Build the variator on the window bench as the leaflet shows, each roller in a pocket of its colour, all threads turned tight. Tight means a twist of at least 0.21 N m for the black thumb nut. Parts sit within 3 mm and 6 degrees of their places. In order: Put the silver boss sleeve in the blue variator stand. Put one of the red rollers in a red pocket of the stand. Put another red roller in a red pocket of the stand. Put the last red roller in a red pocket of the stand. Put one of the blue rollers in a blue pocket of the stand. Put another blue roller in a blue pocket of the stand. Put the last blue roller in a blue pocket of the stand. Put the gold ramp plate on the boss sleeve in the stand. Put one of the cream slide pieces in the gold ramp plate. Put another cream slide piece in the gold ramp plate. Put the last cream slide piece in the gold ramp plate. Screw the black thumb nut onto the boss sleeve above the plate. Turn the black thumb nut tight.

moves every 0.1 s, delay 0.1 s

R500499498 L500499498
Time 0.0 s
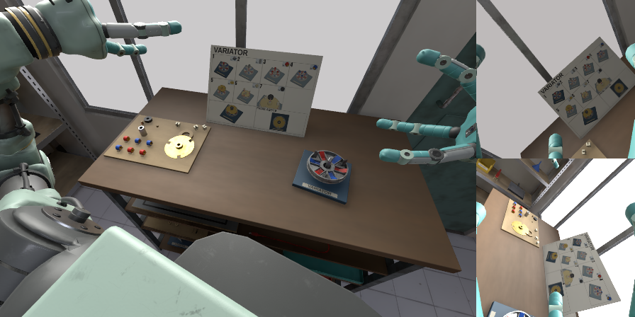C550 R564551316412507547545477587142t500418647i571541647m429541647e619600243 L457528357563507577577505436142t500582647i571459647m429459647e388586311 E528549

R500502498 L500501498
R500509498e500509500 L500508498e500510500
R501518499e500518500 L500517498e501519500
R501526499e499526500 L501526498e501528500
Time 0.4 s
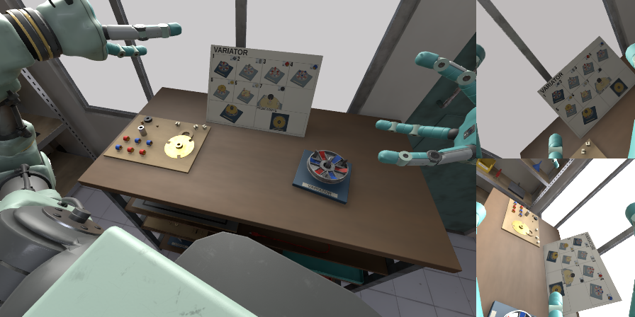C550 R564552316412507547545477587142t500418647i571541647m429541647e619600243 L457529357563507577577505436142t500582647i571459647m429459647e388586311 E528549

R501527499e499527500 L501528499e501529499
R500525498e499526500 L501525499e501527500
R500522498e500524501 L500522498e500523501
R500516498e501520504 L500515497e498516503
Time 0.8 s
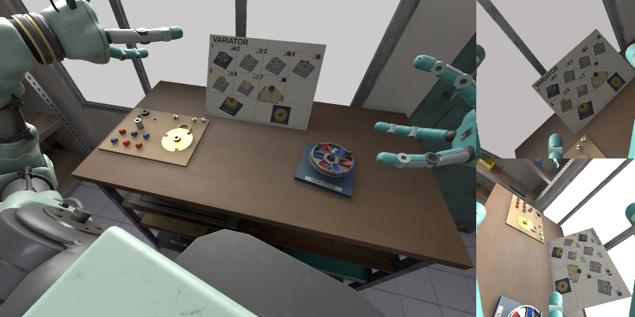C550 R564553316412507547545478587142t500418647i571541647m429541647e618600242 L457530358563507577577505436142t500582647i571459647m429459647e389587310 E528549

Re501512504 L500508498e497508503
hold
hold
hold
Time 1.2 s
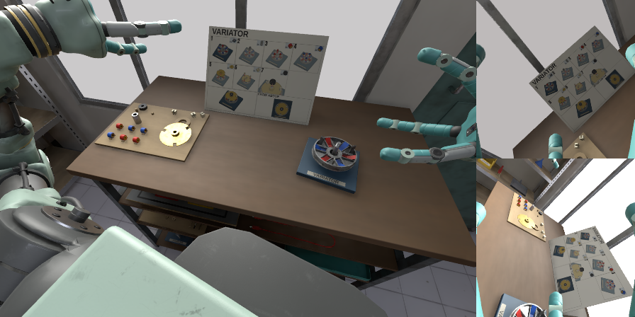C550 R564550316412507547545477587142t500418647i571541647m429541647e619600244 L457528358563507577577505436142t500582647i571459647m429459647e388585311 E528549

hold
hold
hold
B501504502
B501512505
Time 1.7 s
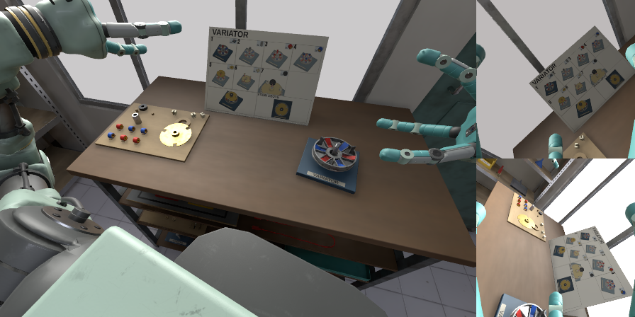C550 R564551316412507547545477587142t500418647i571541647m429541647e619600244 L457528358563507577577505436142t500582647i571459647m429459647e388586311 E528549

B502521509
B503528513
B504536517
B504543520
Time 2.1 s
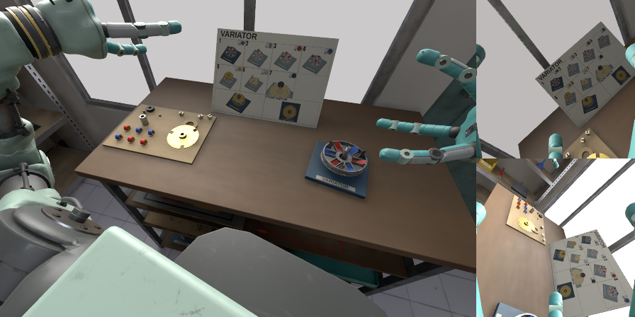C550 R563551316412507547545478587142t500418647i571541647m429541647e616600246 L457528358563507577577506436142t500582647i571459647m429459647e385586312 E528549

B505549522
B506554524
B506559527
B506563529
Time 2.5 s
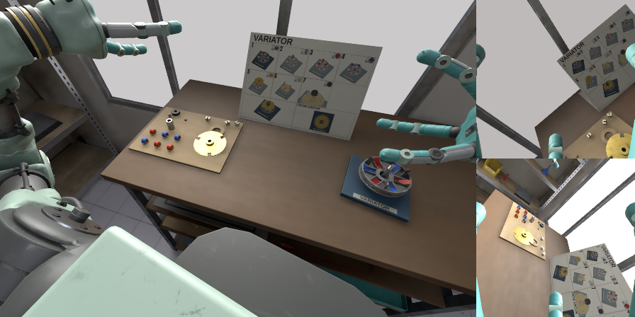C550 R564551316412507547545477587142t500418647i571541647m429541647e618600244 L457528358563507577577505436142t500582647i571459647m429459647e388586311 E528549

B506566530
B506568530
B506569531
B506568531
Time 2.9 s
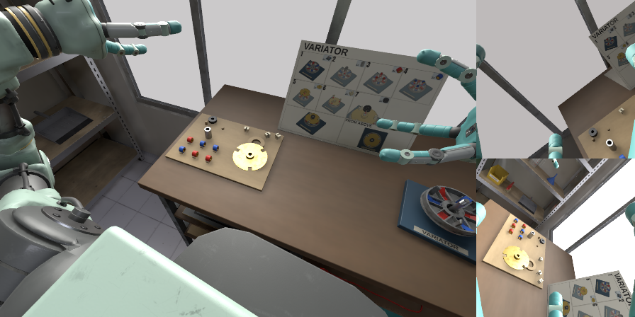C550 R564551316412507547545478587142t500418647i571541647m429541647e619600243 L457528357563507577577505436142t500582647i571459647m429459647e388586311 E528549

B506567531
B506565530
B506562529
B506558526
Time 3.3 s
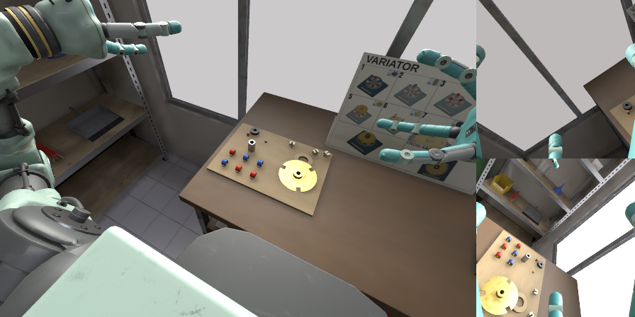C550 R564551316412507547545477587142t500418647i571541647m429541647e619600243 L457528357563507577577505436142t500582647i571459647m429459647e388586311 E528549

B505553524
B504548522
B504541519
B504534515
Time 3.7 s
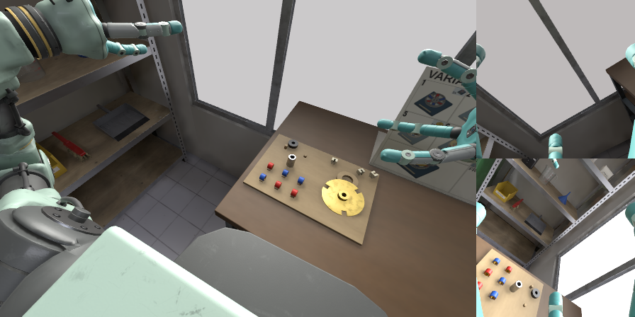C550 R564551316412507547545478587142t500418647i571541647m429541647e617600245 L458528357563507577577505436142t500582647i571459647m429459647e386585311 E528549

B503526512
B502519509
B501510505
hold
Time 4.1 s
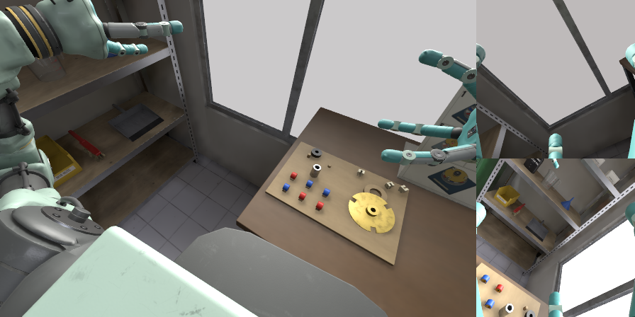C550 R564551316412507547545478587142t500418647i571541647m429541647e620600242 L458528357563507577577505436142t500582647i571459647m429459647e389585310 E528549

hold
hold
hold
hold
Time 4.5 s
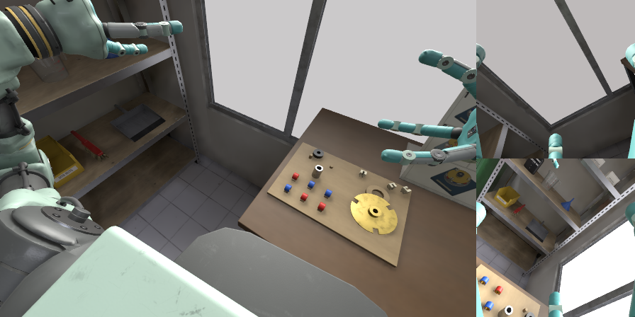C550 R564551316412507547545477587142t500418647i571541647m429541647e619600243 L458528357563507577577506436142t500582647i571459647m429459647e388585311 E528549

hold
hold
hold
hold
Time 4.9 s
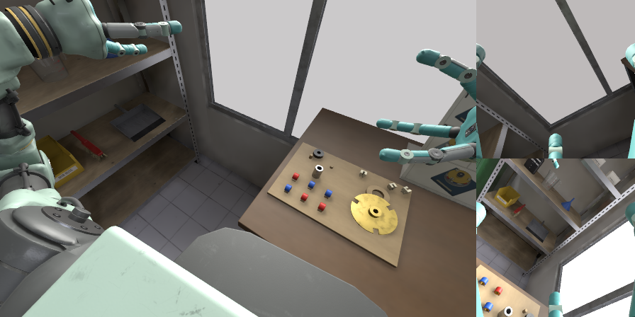C550 R564551316412507547545478587142t500418647i571541647m429541647e619600243 L457528358563507577577505436142t500582647i571459647m429459647e388586311 E528549

E494499
E473494
E442486
E407478
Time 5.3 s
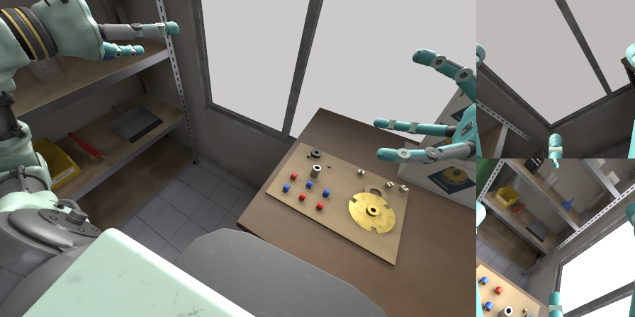C549 R561551318411507545542477588142t500418647i571541647m429541647e618601247 L454528356561507579579505438142t500582647i571459647m429459647e386586308 E527549

E378471
E361468
E358467
E369470
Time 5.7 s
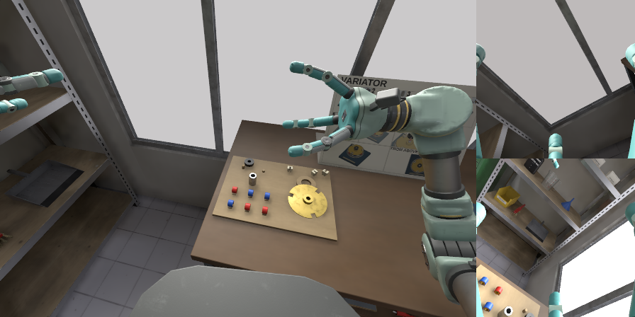C544 R526553332401507510508477597142t500418647i571541647m429541647e604602287 L412530330529507595595505471142t500582647i571459647m429459647e366588261 E506544

E394475
E430484
hold
hold
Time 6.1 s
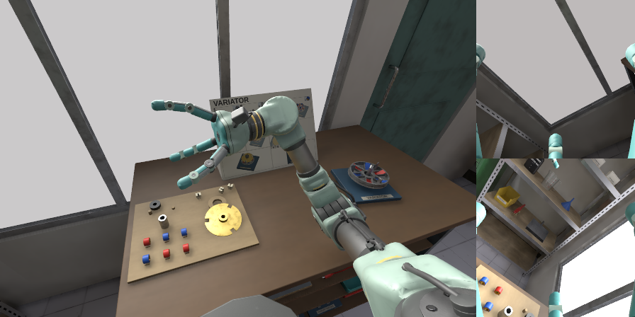C537 R469555330409507458458477588142t500418647i571541647m429541647e561605330 L372533270477507597597505523142t500582647i571459647m429459647e368591186 E475537

hold
hold
hold
hold
R499493503500501495500t500502500i499499500m501499500
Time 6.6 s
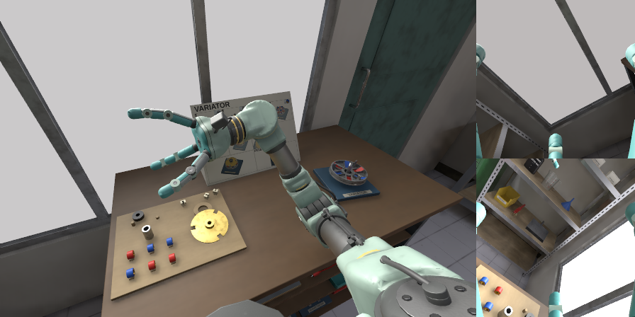C536 R461556327413507451450477584142t500418647i571541647m429541647e552606335 L369533259468507595595505531142t500582647i571459647m429459647e372591175 E470536

R496487506499502490500t500510500i492495500m508495500
R493484510498504485500t500512500i490494500m510494500
R491489510496505482500t500510500i491495500m509495500
R489497510494507481500t500507499i491495499m509495499
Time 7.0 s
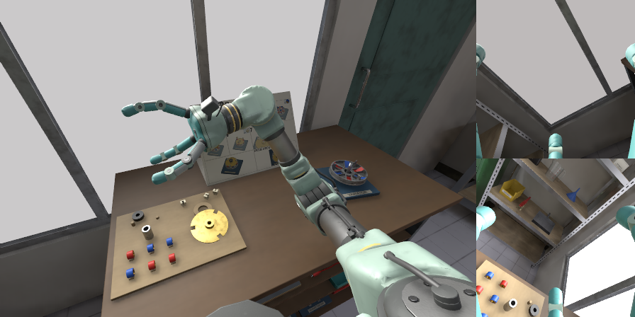C536 R459553328413515452450483585130t500427647i564536647m436536647e551598339 L369533259468507595595505531142t500582647i571459647m429459647e372591175 E470536

R488505508492508481500t500506500i491495500m509495500
R487511507491509482500t500505500i491495500m509495500
R487513506491509483500t500506500i490494500m510494500
R487514506492509483500t500507500i490494500m510494500
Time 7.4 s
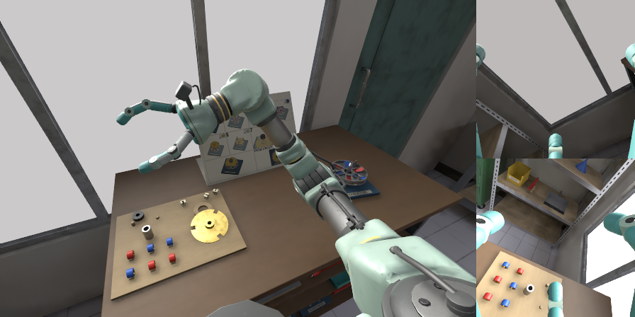C536 R454555332415532458456503590108t500435647i553530647m447530647e549588343 L369533259468507595595505531142t500582647i571459647m429459647e372591175 E470536

R487514505492510483500t500508500i490494500m510494500
R487515505493510483500t500508500i490494500m510494500
R488515504493511483500t500508500i490494500m510494500
R488516504493511483500t500508500i489494500m511494500
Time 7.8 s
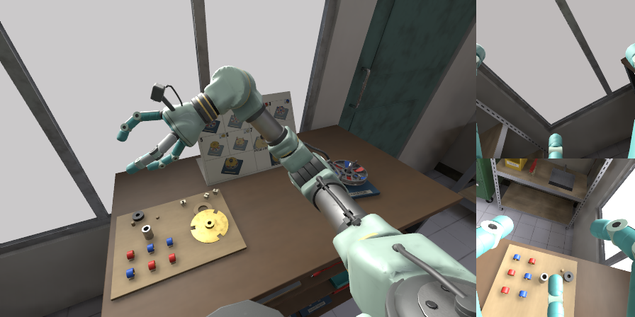C536 R449562335420548465472522593081t500446647i540523647m460523647e546583345 L369533259468507595595505531142t500582647i571459647m429459647e372591175 E470536

R489517504493512483500t500508500i489494500m511494500
R489518504493512483500t500511500i489494500m511494500e483489502
R489518503494512483500t500512500i490494500m510494500
R489519502494512483500t500512500i495497500m505497500
